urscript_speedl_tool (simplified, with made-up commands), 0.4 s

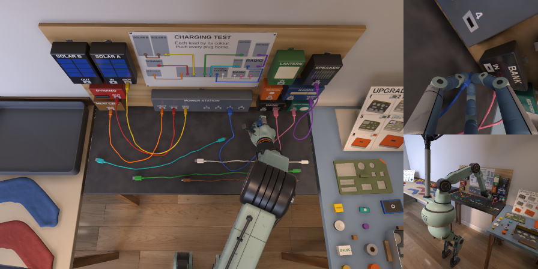R 249 1067 457, 7 59 81, 89 -40 21, 10, tips 0 -14 147, 8 5 144, -13 9 147. Base. Camera 1877, 1 94 35, 100 -1 0

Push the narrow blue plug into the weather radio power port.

speedl(in_tool([0.070, 0.097, -0.085, -0.04, -0.01, -0.05]), a=5)
rq_move(255)
set_thumb([0.000, 0.000, 0.000])
set_index([0.000, 0.000, 0.000])
set_middle([0.000, 0.000, 0.000])
set_base([0.000, 0.000, 0.000])
